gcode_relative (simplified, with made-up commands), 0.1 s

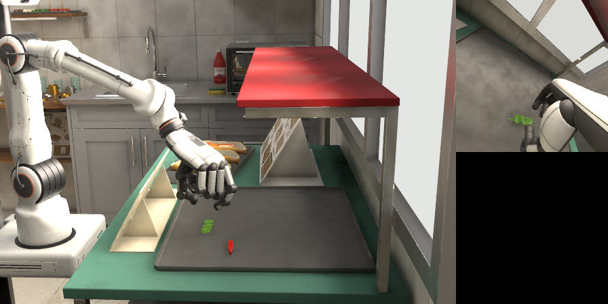R 556 -179 57, -4 -10 -99, 93 -36 0, 26, tips 23 35 155, 22 103 163, 9 62 105, -14 57 94, -30 55 84. Base. Camera 720 -1406 540, -8 96 -27, 100 8 -2

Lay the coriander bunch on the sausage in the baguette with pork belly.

G91 G1 X0.8 Y-0.6 Z-2.6 A1.0 B-0.2 C3.8 S24.2
M100 (thumb) -0.5 -2.3 0.5
M100 (index) 0.4 -0.9 -4.2
M100 (middle) -1.0 0.0 1.5
M100 (ring) -1.0 0.0 1.5
M100 (little) -0.2 0.2 1.8
